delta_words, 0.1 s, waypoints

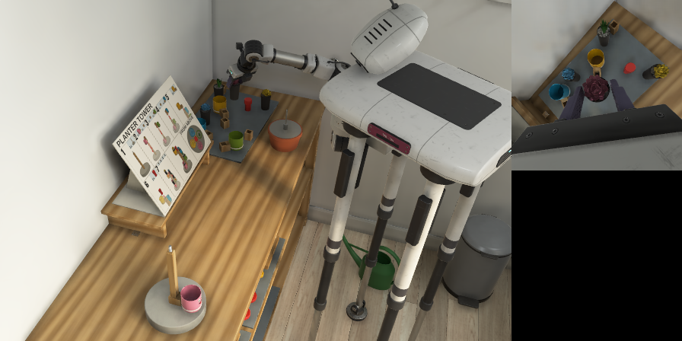R -39 1170 1882, -30 86 41, 80 0 59, 49. Base. Camera 2164, 2 66 75, 100 -4 0

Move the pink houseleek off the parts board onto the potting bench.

R left 9 up 6 near 127 cw 9 close 6
